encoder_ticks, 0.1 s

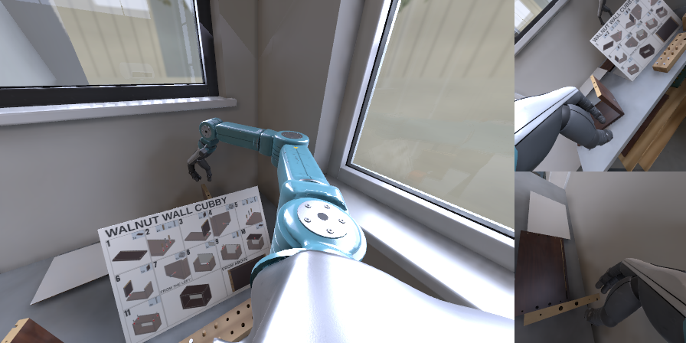R joints 103 85 -91 75 89 -66 -5, 472 -615 994, -16 -3 -99, 98 -10 -16, 42, tips 15 18 124, 21 75 126, 4 75 125. L joints 60 39 -38 121 71 -88 5, 449 123 995, -1 0 -100, -54 84 1, 7, tips 15 -31 124, 16 -63 126, 7 -44 75. Torso joints 280. Base. Head -75 29. Camera 102 -88 1361, 22 -85 -49, -97 -26 0
3226,3011,1017,2900,3061,1295,1990,42,15,18,124,21,75,126,4,75,125,2725,2490,1611,3424,2851,1048,2105,7,15,-31,124,16,-63,126,7,-44,75,280,0,0,2048,1192,2378

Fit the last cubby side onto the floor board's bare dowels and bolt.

3209,3019,1023,2882,3138,1311,1861,42,15,18,124,21,76,126,4,75,125,2725,2489,1611,3425,2851,1048,2105,7,15,-31,124,15,-63,126,7,-43,75,280,0,0,2048,1192,2378
